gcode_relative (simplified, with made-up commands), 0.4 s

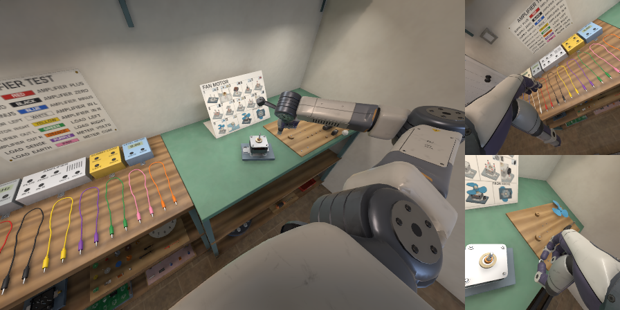R 437 -557 169, 5 -4 -100, 35 -93 6, 0, tips 18 35 106, 19 56 108, 6 45 64, -10 42 58, -22 41 52. L 380 400 386, 0 0 -100, -100 0 0, 96, tips 15 12 123, 21 -106 124, 4 -106 125, -13 -107 122, -28 -104 102. Base. Camera 115 -47 612, 55 -40 -73, -59 -81 0

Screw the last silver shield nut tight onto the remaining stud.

T1 G91 G1 X17.9 Y20.3 Z-15.4 A-0.7 B-0.9 C23.0 S0.2
